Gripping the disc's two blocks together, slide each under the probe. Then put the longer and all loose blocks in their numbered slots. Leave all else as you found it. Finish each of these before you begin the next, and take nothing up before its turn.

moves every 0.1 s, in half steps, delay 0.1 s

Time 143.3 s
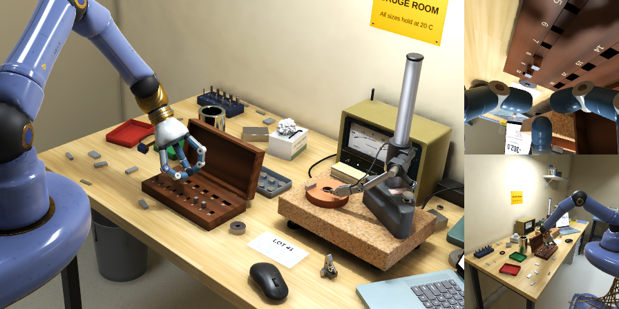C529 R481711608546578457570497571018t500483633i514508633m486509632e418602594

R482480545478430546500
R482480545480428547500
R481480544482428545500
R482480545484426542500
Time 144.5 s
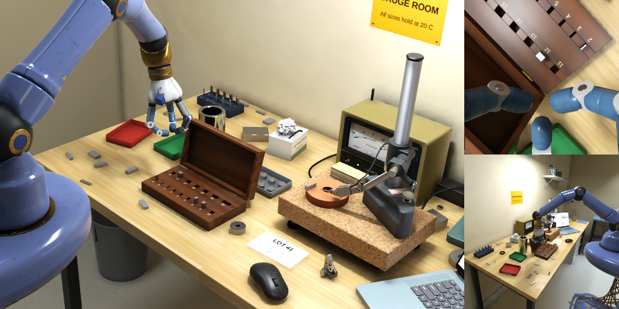C529 R468699638518597483412523542018t500483633i514508633m486509632e440596581

R484480544504418524500
R484482542507418522500
R483484540508424519500
R484484537507432514500
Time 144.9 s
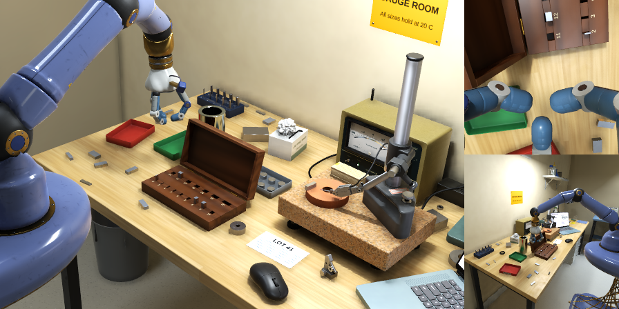C529 R464695648507599493402506482018t500483633i514508633m486509632e446599579

R490488528507448510500
R492492517507464507500
R496496508505482504500
R499498503
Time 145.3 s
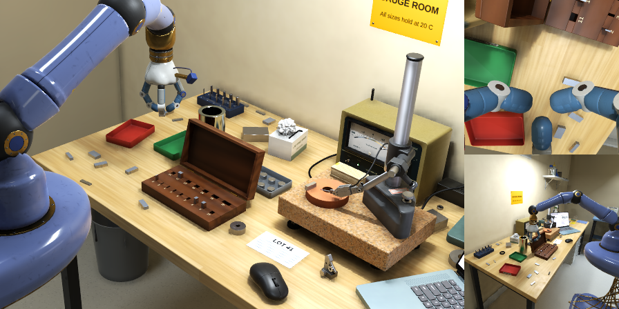C529 R461692654500600499416500445018t500483633i514508633m486509632e449603579

hold
R500500500500500500500
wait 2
B502500500
B506501500
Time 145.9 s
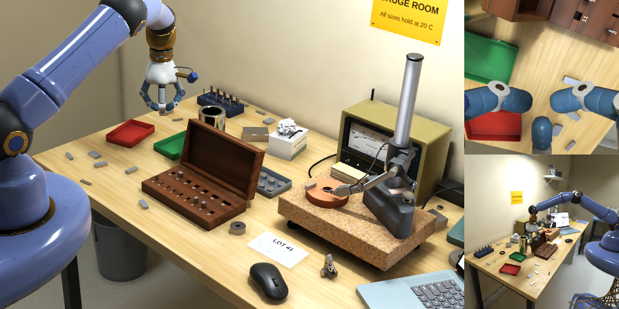C529 R461692655500600500418500443018t500483633i514508633m486509632e449603579

B510502500
B514502500
B519502500
B523503500
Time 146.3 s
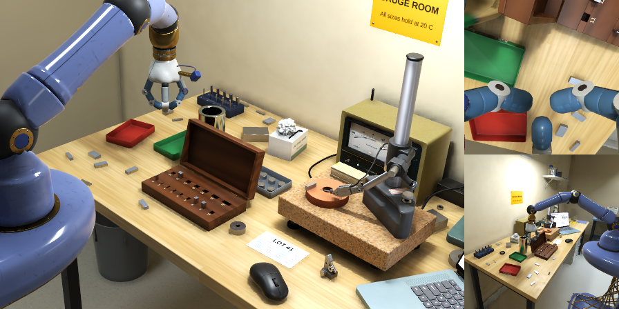C529 R463692658500600500418500443018t500483633i514508633m486509632e451603582

B526504500
B529504500
B533504500
B536504500
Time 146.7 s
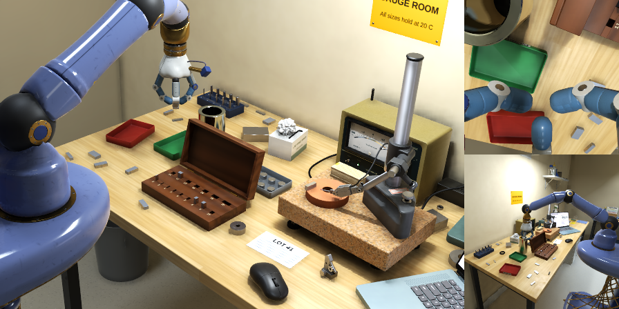C529 R470692667500600500418500443018t500483633i514508633m486509632e458603591

B538505499
B540505499
B541505500
B543506500
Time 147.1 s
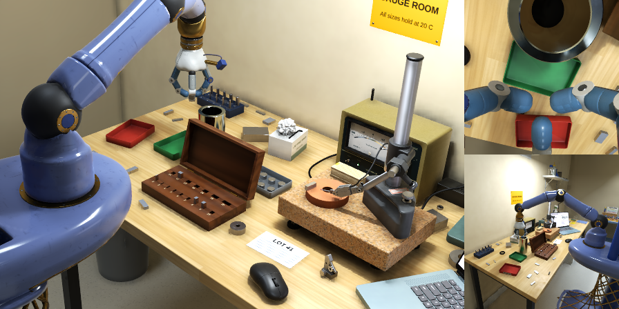C529 R481692680500600500418500443018t500483633i514508633m486509632e468603604

B544506500
B543506500
B543506500
B543506500
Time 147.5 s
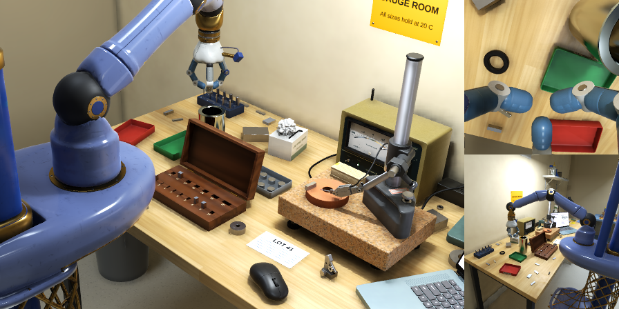C529 R492692694500600500418500443018t500483633i514508633m486509632e480603619

B542505500
B540505499
B539505500
B535505500
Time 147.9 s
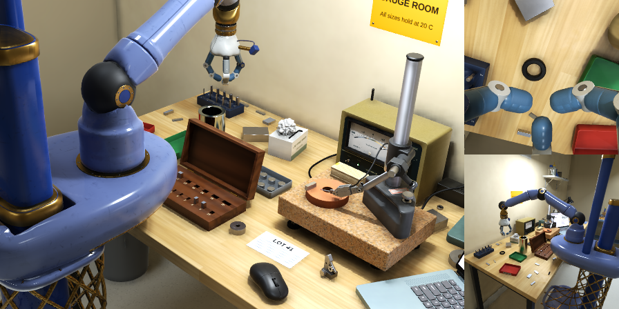C529 R504692709500600500418500443018t500483633i514508633m486509632e492603633

B534504500
B530504500
B528504500
B524503499
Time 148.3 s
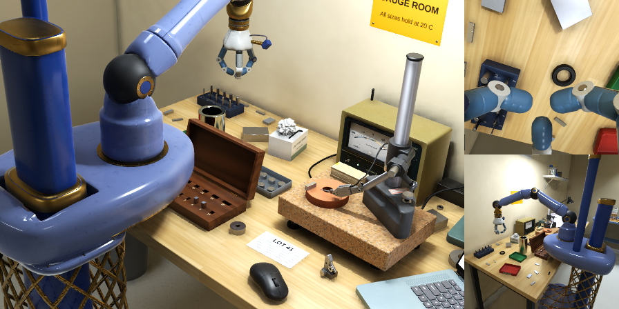C529 R513692720500600500418500443018t500483633i514508633m486509632e500603645

B520502500
B515502500
B511502500
R499498498 B507501500
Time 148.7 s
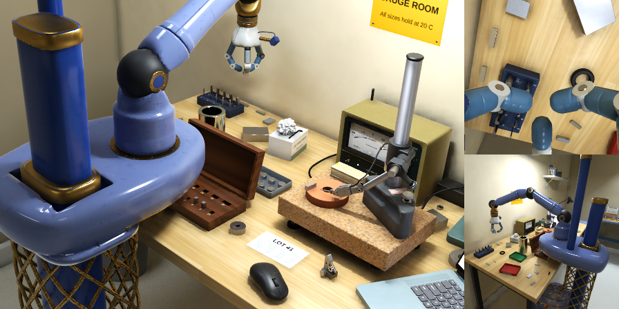C529 R519692727500600500417500443018t500483633i514508633m486509632e506603652

hold
hold
hold
hold
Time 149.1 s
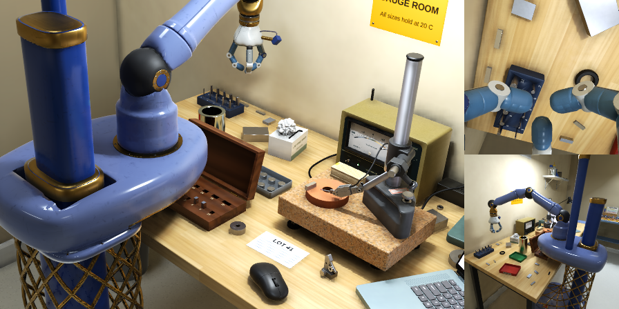C529 R520692729500600500417500444018t500483633i514508633m486509632e507603653

hold
hold
Rt500501500
Rt500509503i499500505m503498502
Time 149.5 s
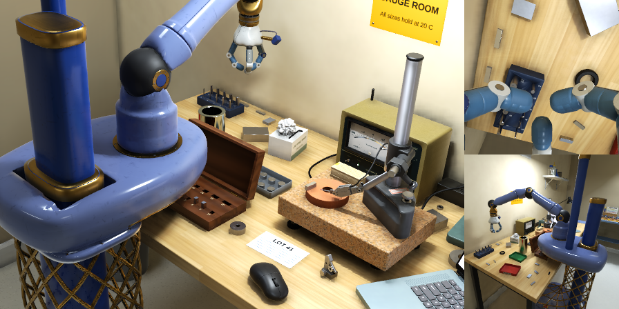C529 R519692729500600500417500443018t500483633i514508633m486509632e507603653

Rt500523506i500502514m501499514
Rt500537502i501505519m499499520
Rt500539494i501505516m497501518
Rt500526492i496500507m501499508
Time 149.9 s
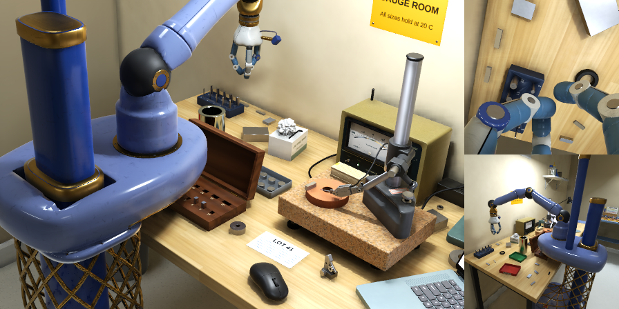C529 R519692729500600500417500443020t500513639i517513651m483509651e507603653

Rt500512494i495498501
Rt500504497m502499500
Rt500498501i496498497m502499497
Rt500488508i496496486m504498486
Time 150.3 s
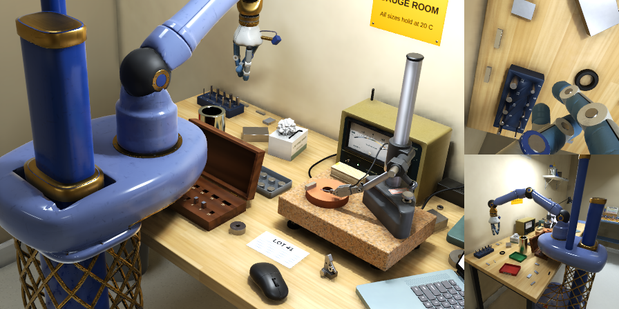C529 R519692729500600500417500443029t500531632i513512655m485508655e507603653

Rt500475514i500496468m502500467
Rt500476512i504499460m498502460
Rt500483507i508503471m493504470
Rt500487507i503504482m497505482
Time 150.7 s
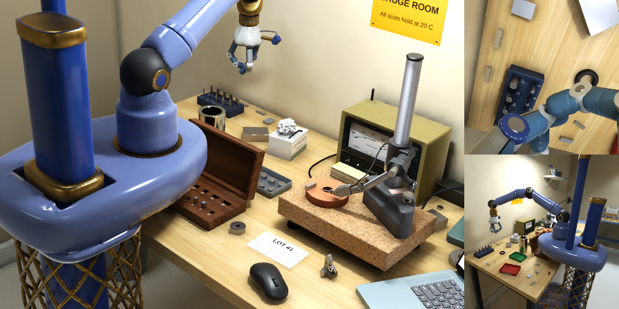C529 R519692729500600500417500443013t500513641i514506621m486506621e507603653

Rt500491503i504503497
Rt500495502i502501497m498502498
R501502502503500501500t500496501
R503516512512500504500
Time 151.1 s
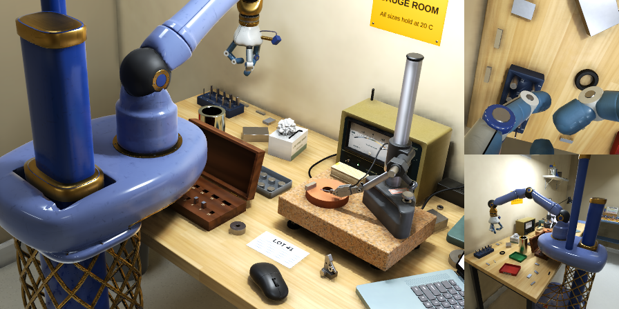C529 R519692729500600500417500443010t500501647i517509610m484510609e507603653

R508534526525500505500
R512552543540500510500
R514566553551500512500
R516570557555500511500
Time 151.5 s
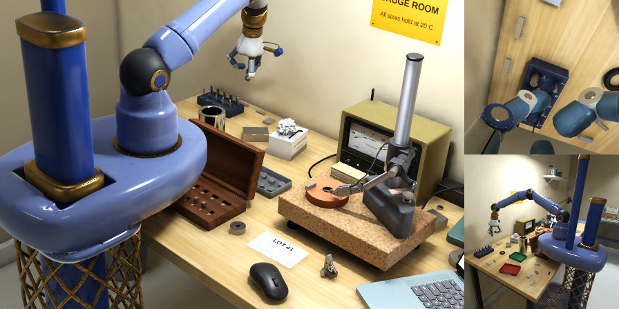C529 R521700737495598521417508444010t500500647i517509608m484510609e512605650

R515568555550500510500
R507562550536500507500
R500554543522500504500
R496546534
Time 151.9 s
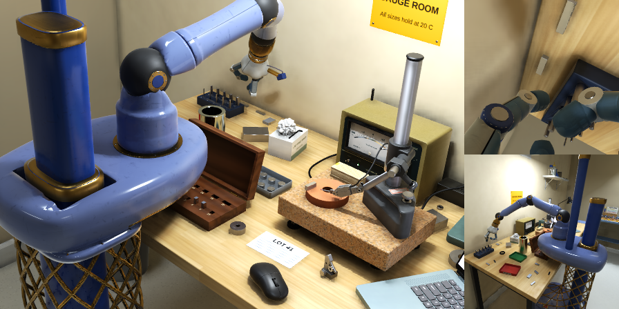C529 R523714749488587549417518448010t500500647i517509608m484510609e521619647

R497534524
R497518514
hold
R500500500
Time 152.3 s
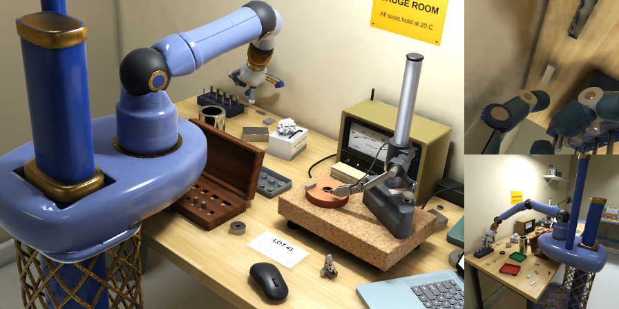C529 R522720754487585551417519448010t500500647i517509608m484510609e521627651

hold
hold
hold
R497512507
R496526512
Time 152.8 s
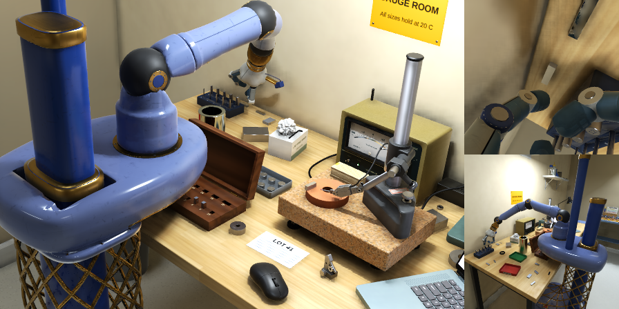C529 R522720754488585551417519448010t500500647i517509608m484510609e521627651

R494530513
R495524511
R497520507
R501516504
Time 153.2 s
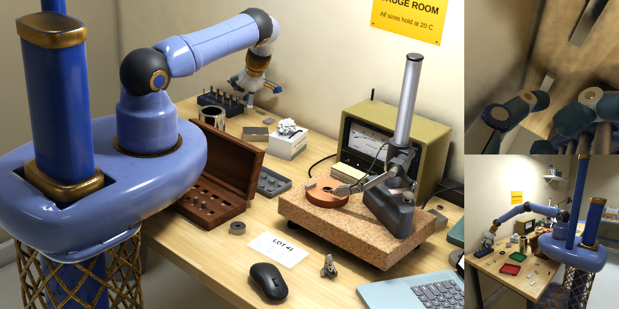C529 R521726756488585551417519448010t500500647i517509608m484510609e519633654

R499514503
R501510502
R500508500
hold
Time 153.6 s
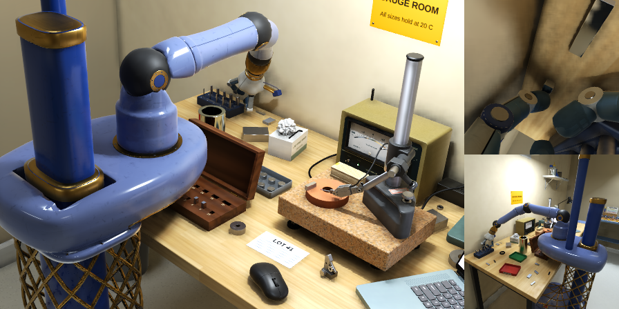C529 R521729757488585551417519448010t500500646i517509608m484510609e519636654

hold
R502504496
R506504494
R506504491
R507504488500500500500
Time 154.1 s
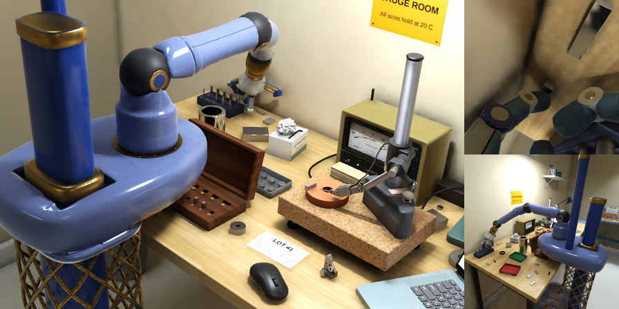C529 R522729757488585552417519448010t500501646i517509608m484510609e519636654

R510504486t500499501
R514504481
R514504471
R516498466
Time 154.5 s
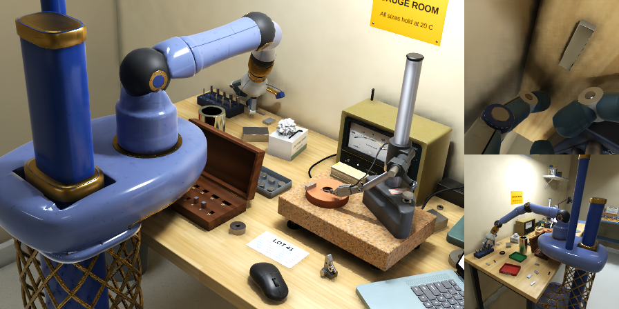C529 R524729754488585552417519448010t500500647i517509608m484510609e521635652

R514498460496500498500
R510500460492500498500
R505498461486500497500
R500498460482500498500
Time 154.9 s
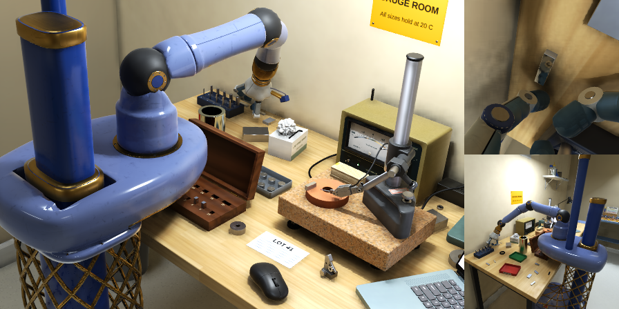C529 R527729745489586550417519448010t500500647i517509608m484510609e524630647

R495496460481500496500
R493498461481500496500
R489498462481500496500
R486500461481500496500
